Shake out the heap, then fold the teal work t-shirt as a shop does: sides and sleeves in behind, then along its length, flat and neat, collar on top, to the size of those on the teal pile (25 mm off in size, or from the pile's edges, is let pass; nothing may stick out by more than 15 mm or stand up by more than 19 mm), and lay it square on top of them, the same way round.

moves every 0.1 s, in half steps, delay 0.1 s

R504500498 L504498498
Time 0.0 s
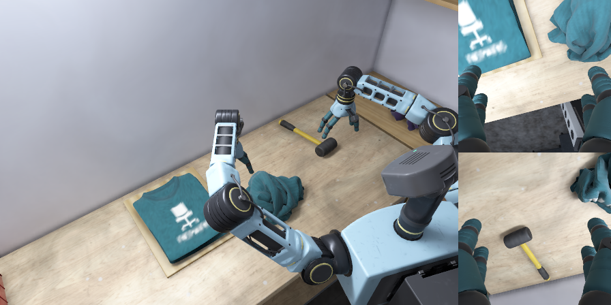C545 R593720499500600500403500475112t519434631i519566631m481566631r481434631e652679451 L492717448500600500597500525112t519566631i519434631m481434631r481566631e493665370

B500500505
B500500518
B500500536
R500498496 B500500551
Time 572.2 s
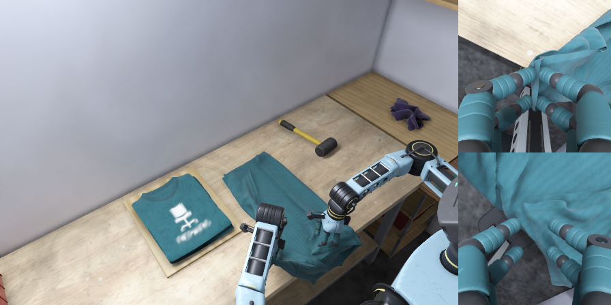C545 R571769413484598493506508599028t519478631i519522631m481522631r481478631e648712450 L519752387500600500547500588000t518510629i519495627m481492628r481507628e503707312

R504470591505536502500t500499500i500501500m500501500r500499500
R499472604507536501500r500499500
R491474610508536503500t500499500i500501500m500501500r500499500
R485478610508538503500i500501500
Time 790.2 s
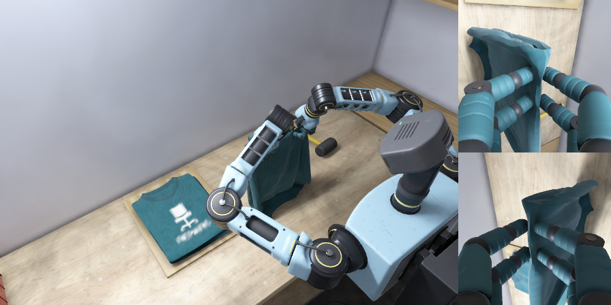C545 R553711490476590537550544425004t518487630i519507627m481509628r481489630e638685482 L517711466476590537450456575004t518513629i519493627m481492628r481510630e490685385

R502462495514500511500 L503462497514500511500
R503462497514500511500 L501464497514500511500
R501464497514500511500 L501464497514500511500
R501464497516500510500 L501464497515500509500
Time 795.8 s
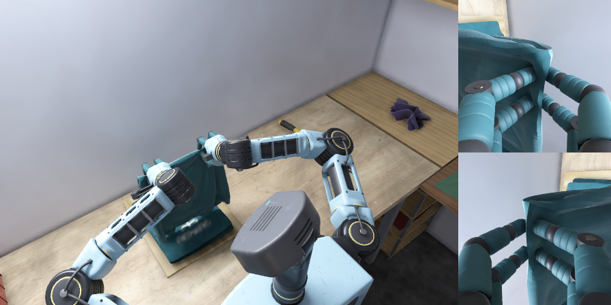C545 R473685441455557568532582453003t518486630i519505626m481507627r481488631e568678431 L437685417455557569468418547003t518514630i519495626m481493627r481511630e412678329

hold
hold
R507498501
hold
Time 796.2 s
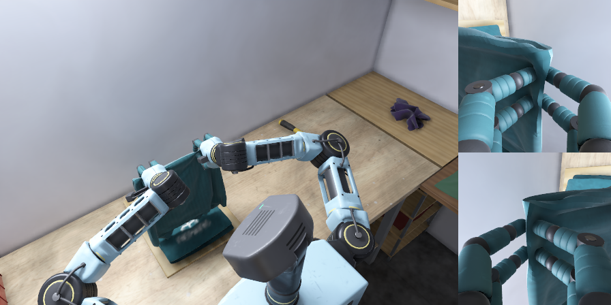C545 R472685440455557568532582452003t518486630i519505626m481507627r481488631e564678428 L435685416455557569469418548003t518514630i519495626m481493627r481511630e409678327

hold
hold
hold
hold
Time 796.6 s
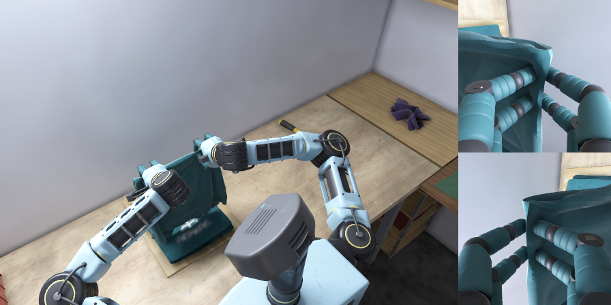C545 R471685440455557568532582452003t518486630i519505626m481507627r481488631e564678428 L435685416455557569469418548003t518514630i519495626m481493627r481511630e409678327

hold
hold
hold
hold
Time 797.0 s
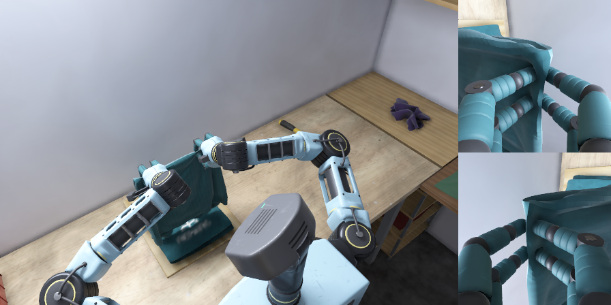C545 R472685441455557568532582452003t518486630i519505626m481507627r481488631e564678428 L435685416455557569469418548003t518514630i519495626m481493627r481511630e409678327

hold
hold
hold
hold
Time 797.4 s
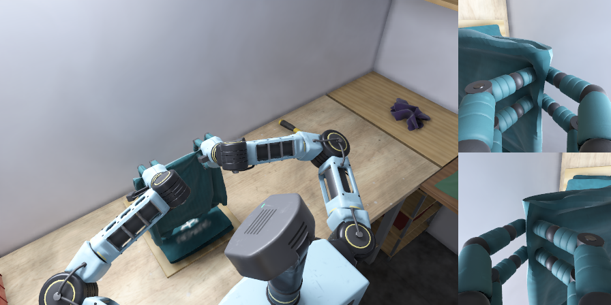C545 R472685440455557568532582452003t518486630i519505626m481507627r481488631e564678428 L435685416455557569469418548003t518514630i519495626m481493627r481511630e409678327

hold
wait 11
R500498500 L500498500
R498496501
R495496504503500501500 L497496503503500501500
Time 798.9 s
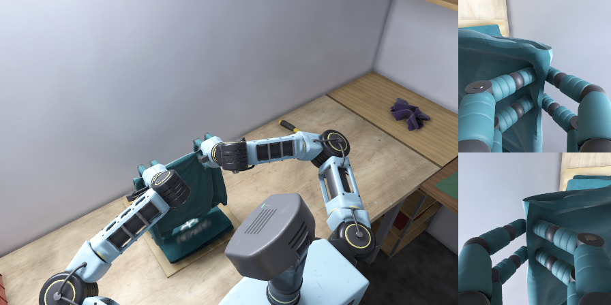C545 R472685441455557568532582452003t518486630i519505626m481507627r481488631e564678428 L435685416455557569469418548003t518514630i519495626m481493627r481511630e409678327

R495494509503500503500 L494494507503500503500
R491492515506500504500 L491490513506500504500
R489490518507498506500 L487488519507498506500
R485488525507498506500 L485486525507498506500
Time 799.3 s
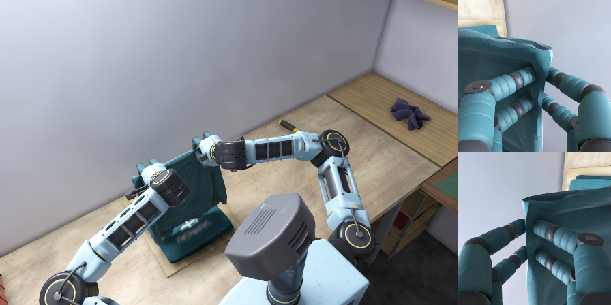C545 R470685442454556569531583454003t518486630i519505626m481507627r481488631e564678428 L434685418454556569469417546003t518514630i519495626m481493627r481511630e409678327

R482486528510498507500 L482486528508498507500
R477484532510500507500 L479484532510498507500
R476484535510500508500 L477484532512498508500
R475486536510498508500 L476484533512498508500
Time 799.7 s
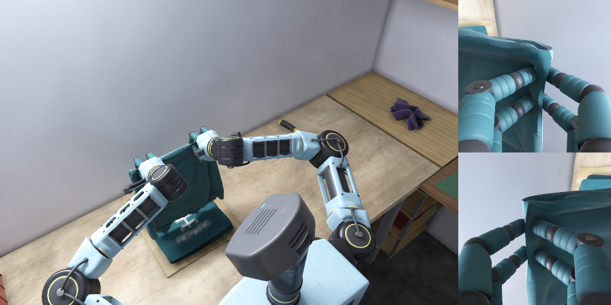C545 R467682447452551571529586458003t518486630i519505626m481507627r481488631e563679429 L431683423452551571472414543003t518514630i519495626m481493627r481511630e410678329

R475486536512498508500 L474486534512500508500
R475488536512498508500 L476488535510500508500
R476490535512498508500 L475490536510498508500
R475492536510498508500 L476492535510498508500
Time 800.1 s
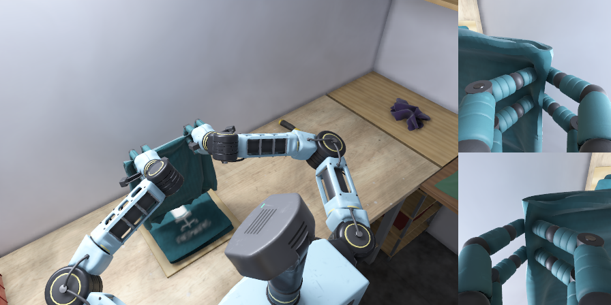C545 R463680454450545574525589463003t518486630i519505626m481507627r481488631e561679429 L427680429449545574475411537003t518514630i519495626m481493627r481511630e410678330

R475494538510498508500r500533478 L475494536510498507500
R475494538510498507500 L475494536510500507500
R475494536510498507500 L474494534510500507500
R472494535510500507500 L474494534510500508500
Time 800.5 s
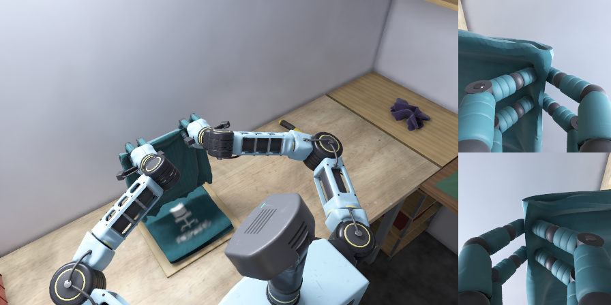C545 R458679461447539575522592468003t518486630i519505626m481506627r481488631e560681429 L422679436447539575478408532003t518514630i519495626m481493627r481511630e411679332

R472494535510500508500 L474494534510500508500
R472494535510500508500 L472494535510500508500
R473496537510498508500 L472496535510500507500
R473496537510498507500m500476486 L472496535510498507500
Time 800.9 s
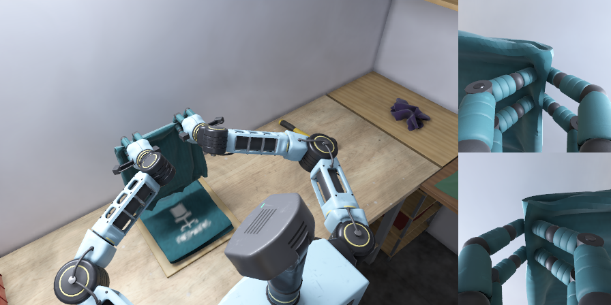C545 R453678467446533577519594473003t518486630i519505626m481506627r481488631e556682428 L418678442445533577482406527003t518515630i519495626m481493627r481511630e413680335

R473496537510498507500 L472496535510498507500
R472496535510498507500 L472496535511498506500
R472498535510500507500e473502495 L471498533511500506500
R470498536510500508500 L471498533510500507500r500468479
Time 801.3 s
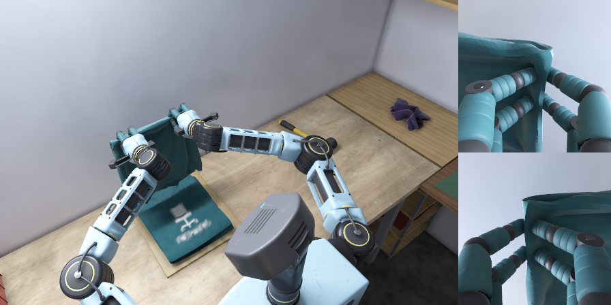C545 R448678474444527578516596478002t518486630i519505626m481506627r481488631e553683428 L413678449444527578484404522003t518515630i519495626m481494627r481511630e414681337

R470498536510500508500 L471498533510500508500
R472498535510498507500 L472498535510500508500
R473500537510498507500 L474500534510500508500e518502525
R473500537510498507500 L474500534510500507500e520494524
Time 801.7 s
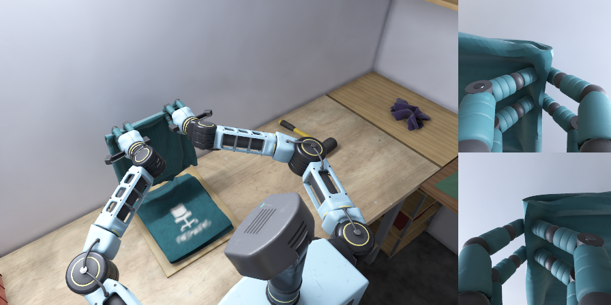C545 R443678481443521579512598483002t518486630i519504625m481506627r481488631e549684427 L407677455443521579488402517003t518515630i519495626m481494627r481511630e416683340

R473500537510500508500 L474500534510500507500e522486525
R474500534510500508500 L474500534510500507500e525486526
R474500534510500508500 L472500535510500507500e529486524
R475500536510500507500 L474500534510500507500e532486527
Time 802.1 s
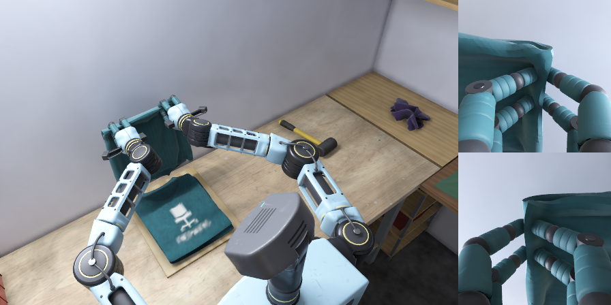C545 R438678488442515580509599488002t518486630i519504625m481506626r481487631e543685426 L403678462442515580492401512003t518515630i519495626m481494627r481511630e420681343

R472500535510498507500 L474500534510498507500e538490531
R474502534510498507500 L473498532510498507500i500522487e541492532
R475502531508500507500 L474500530510500507500e541498536
R478502528508500507500 L477498526509500505500e542504534
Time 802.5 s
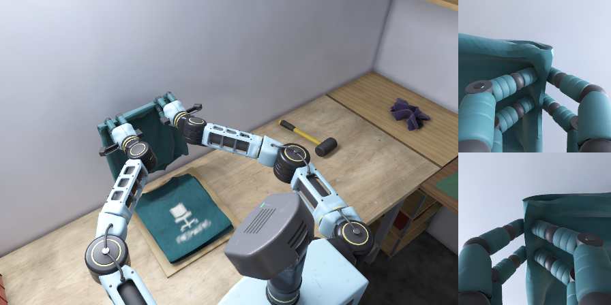C545 R433678494441509580506600493002t518486630i519504625m481506626r481487631e537686423 L398678469441508580495400507003t518515630i519496625m481494627r481511630e425679347

R482500524507500506500e452490472 L481500522507500506500e540510534
R486498517507500506500e458488471 L486500517e538512531
R491496513e462490474 L492500510504500505500e532510527
R494498507503500503500e468496477 L496498506e529508520
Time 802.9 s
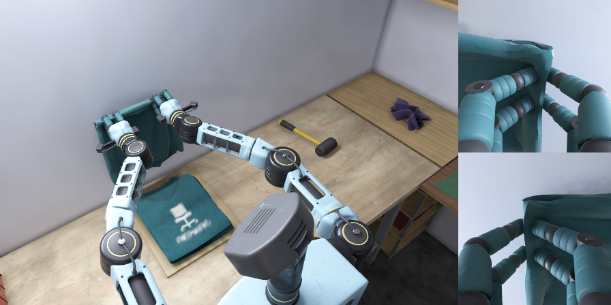C545 R429678499440504580503600497002t518486630i519504625m481505626r481487631e530685419 L394678474441504580498400503003t518515630i519496625m481494627r481511630e431679352

R499498503e474498481 L496498502e524504518
R502496499 Le517506514
R503496497501500502500
R505498496
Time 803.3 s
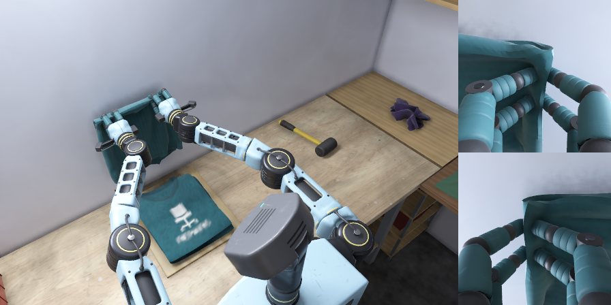C545 R428678501440502580502600498002t518486630i519504625m481505626r481487631e527684417 L393678475441502581499400502003t518515630i519496625m481494627r481511630e434679354

hold
hold
hold
hold
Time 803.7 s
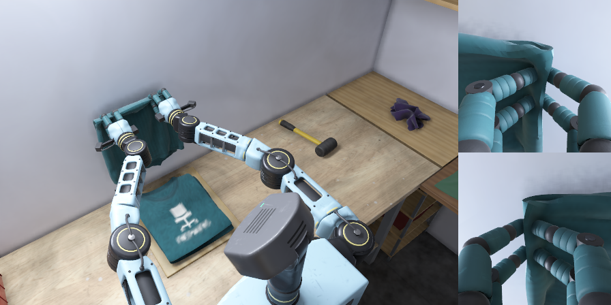C545 R428678501440502580501600498002t518486630i519504625m481505626r481487631e527684417 L393678475441502581499400502003t518515630i519496625m481494627r481511630e434679354

hold
R506498493 L505496491
R507496492
hold
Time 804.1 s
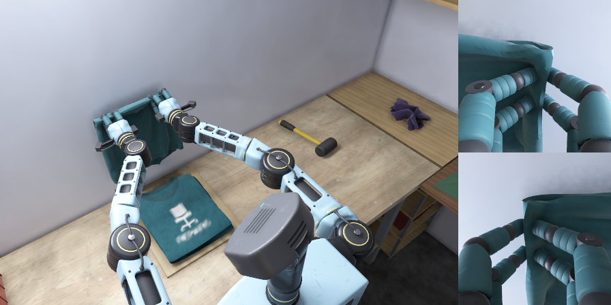C545 R428678501440502580501600498002t518486630i519504625m481505626r481487631e527684417 L393678475441502581499400502003t518515630i519496625m481494627r481511630e434679354

L503498492
L501498493502500499500
hold
L502498495
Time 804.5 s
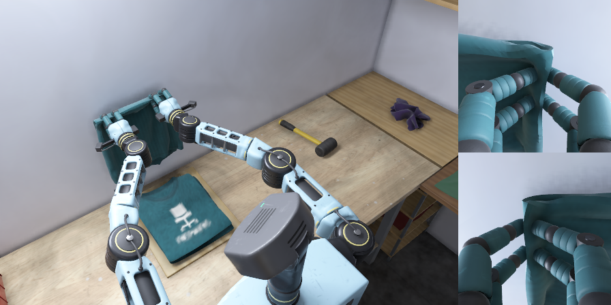C545 R428678501440502580501600498002t518486630i519504625m481505626r481487631e528684418 L393678475441502580499400502003t518515630i519496625m481494627r481511630e433679353

hold
hold
R505500496 L504500494
R505508496e491514495 L502508495e507514506
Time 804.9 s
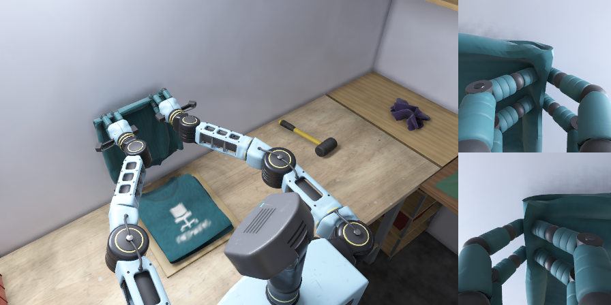C545 R428678501440502580501600498002t518486630i519504625m481505626r481487631e528684418 L393678475441502580499400501003t518515630i519496625m481494627r481511630e433679353

R504524494e491528495 L502524495e507530506
R504544494e491546495 L502544495e507548506
R505560496e494558496 L502560495e504560505
R503562497e494564496 L502562495e504564505
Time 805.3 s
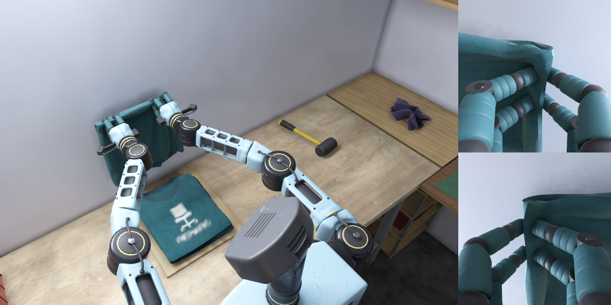C545 R428683501440502580501600498002t518486630i519504625m481505626r481487631e528687418 L393683475441502581499400501003t518515630i519496625m481494627r481511630e433682353

R505560496e494562496 L502560495e504564505
R505556496e491560495 L502556495e507564506
R505548496e490558493 L504550494e507562506
R505534496e490548492 L504534494e510550507
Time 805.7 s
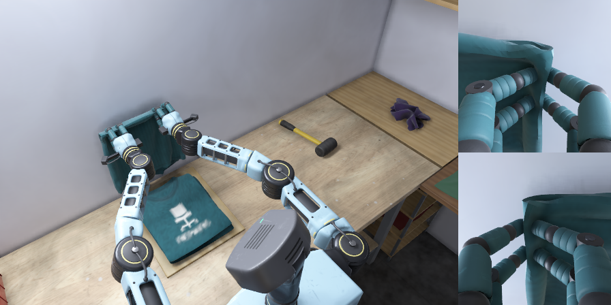C545 R428694501440502580501600498002t518486630i519504625m481505626r481487631e528697418 L393694475441502580499400501003t518515630i519496625m481494627r481511630e433692353

Le508530503
hold
hold
hold
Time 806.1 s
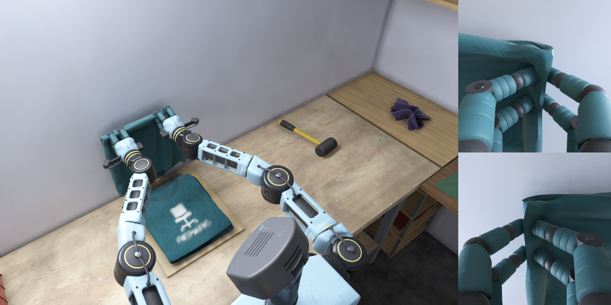C545 R428697501440502580501600498002t518486630i519504625m481505626r481487631e528703418 L393697475441502581499400501003t518515630i519496625m481494627r481511630e433697353

hold
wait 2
R504502494 L502502495
R504506494 L502506495
R504514494 L501514493
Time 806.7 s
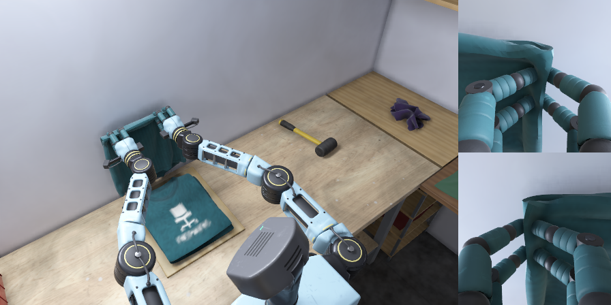C545 R428697501440502580501600498002t518486630i519504625m481505626r481487631e528703418 L393697475441502581499400501003t518515630i519496625m481494627r481511630e433697353

R504522494499500498500 L503522492498500501500e502504504
R505530491 L503532492497500499500e501504502
R506538489499500498500 L506540489497500497500
R511544486497502497500 L509546485497498497500
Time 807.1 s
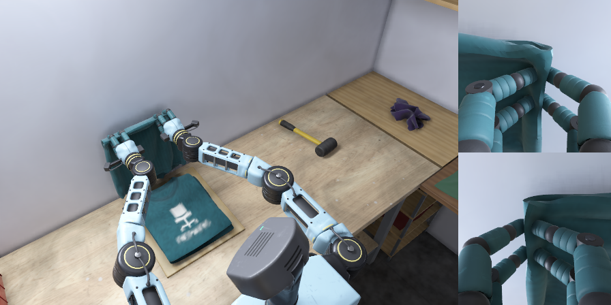C545 R428700500440503580502600498002t518486630i519504625m481505626r481487631e528704418 L393700474441502580499400502003t518515630i519496625m481494627r481511630e433698353

R513550481 L511552482495500498500
R518554476494500496500 L517554475494500496500
R522552470493500494500e531492514 L521554468493500494500
R528546465492500493500e534488517 L527546463493500494500
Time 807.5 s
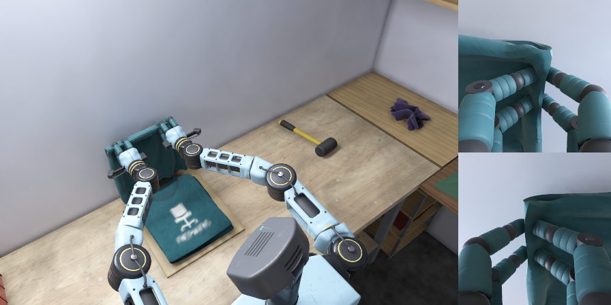C545 R430709498441505581503600496002t518486630i519504625m481505626r481487631e532703420 L395709472441506580497400505003t518515630i519496625m481494627r481511630e429698351

R532540459492500493500 L530540460492500493500
R535534457490500493500 L533534456490500493500
R536530455490500493500 L534530454490500493500
R537528452490500493500 L537526450490500493500
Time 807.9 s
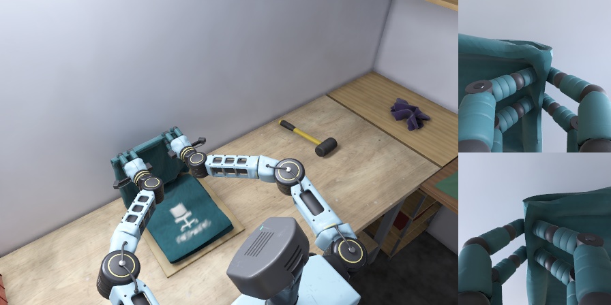C545 R434717492441511580507599491002t518486630i519504625m481506627r481487631e539701424 L399717466441511580494401509003t518515630i519496625m481494627r481511630e424697346

R537526450490500492500 L538526449490500493500
R538524449490500492500e537488509 L538526449490500492500e482486475
R538524449491500491500e532486507 L538526449490500492500
R538526449492500493500 L538526449490500492500
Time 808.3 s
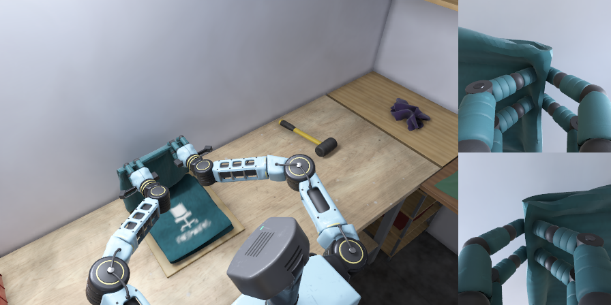C545 R440722484442518579511598485002t518486630i519504625m481506627r481487631e547699426 L405722458441518579490402515003t518515630i519495626m481494627r481511630e419695341

R537528450490500493500t500523488 L537528450490500493500
R536530453490500493500 L536528453490500493500
R534530454490500493500 L534530454490498493500
R534532454492500493500 L536532455492498493500
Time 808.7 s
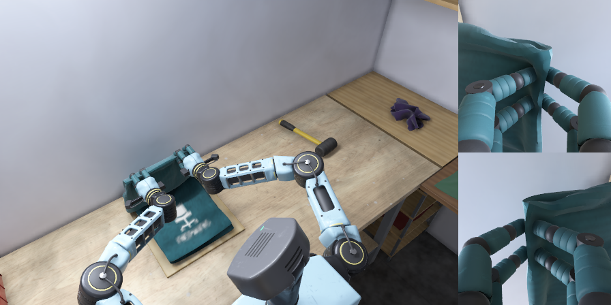C545 R446727476443524578514597480002t518486630i519504626m481506627r481487631e553698427 L411727450442524578486403520003t518515630i519495626m481494627r481511630e416694337

R534532454492500493500 L536532453492500493500
R535534456492500493500e521500503 L535534456492500493500e492500488
R533534456490500493500e519498502 L532534455490500493500e493498490
R533534456490500493500m500476485 L533534456491500495500i500523486
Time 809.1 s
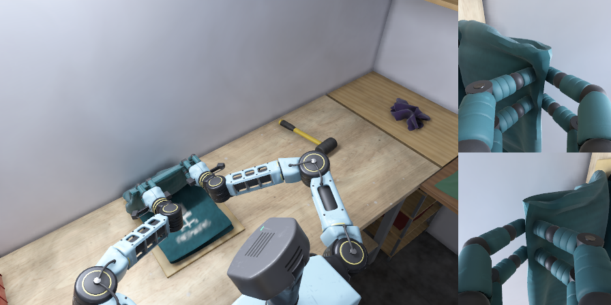C545 R452733469444530577518595476002t518486630i519505626m481506627r481487631e557698428 L416733443443530577482405524003t518514630i519495626m481494627r481511630e414694335

R531534457490500493500 L535536456491500495500
R533538456492500493500 L533538456490500493500
R531538457492500493500 L533538456492500493500
R531540457492500493500 L531538457492500493500
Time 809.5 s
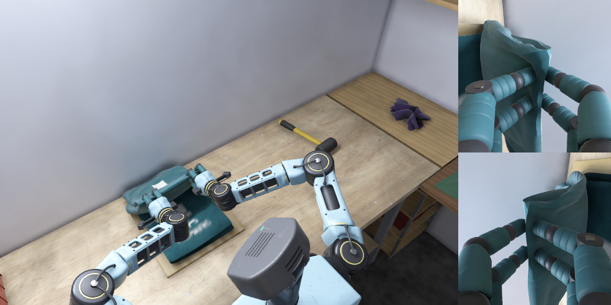C545 R457739462445536575521593471002t518486630i519505626m481506627r481488631e561699429 L422739435444536575479407529003t518514630i519495626m481494627r481511630e413694333

R532538459493500494500 L532538459492500493500
R528536461493500494500e510504502 L529536462491498495500e501504502
R526532466493500494500 L526534466491498495500
R521526473494500496500 L521528473
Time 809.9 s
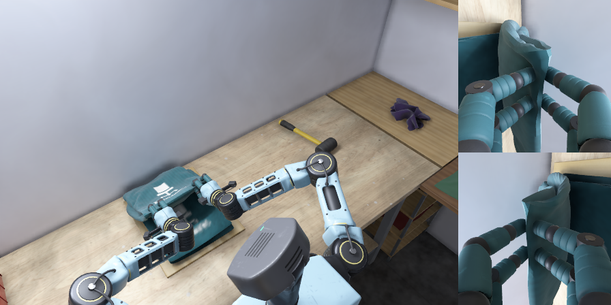C545 R462746455446541574525591467003t518486630i519505626m481506627r481488631e563701429 L427746429446541573476409533003t518514630i519495626m481493627r481511630e412696332

R516522477494500496500 L518522476496500495500
R512516483 L512514483
R508510488 L508510488
L506504493497500499500
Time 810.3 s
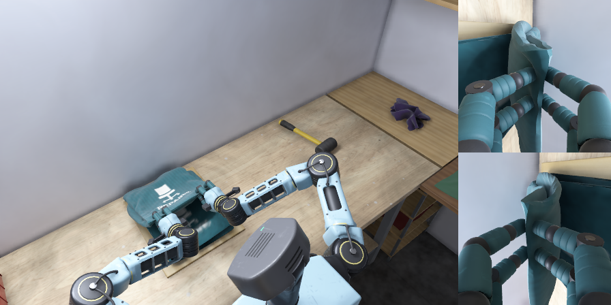C545 R465750451447544572526590464003t518486630i519505626m481506627r481488631e564701429 L430750425446544572474410536003t518514630i519495627m481493627r481511630e412697332

hold
hold
L501498497
hold
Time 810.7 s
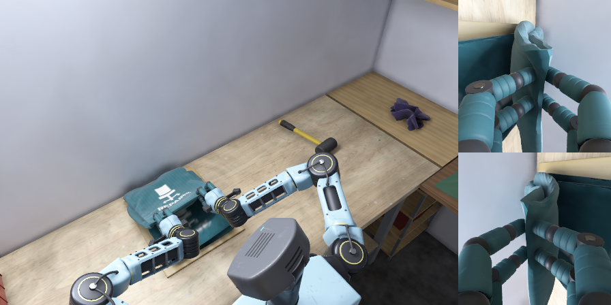C545 R465751450447545572527589464003t518486630i519505626m481506627r481488631e564701429 L430751424447545571473411537003t518514630i519495627m481493627r481511630e412697332

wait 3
R499500498 L500498500
hold
hold
R500498500
